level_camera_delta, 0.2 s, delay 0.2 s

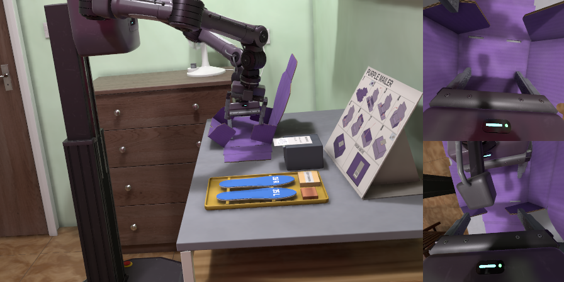R 70 460 1777, -22 97 11, 97 23 -6, 109. L 78 550 1866, -2 94 -35, -100 0 6, 100. Base. Camera 567, -3 29 96, 100 9 0

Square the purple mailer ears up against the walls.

R480523499499500496493 L499511501501500500500
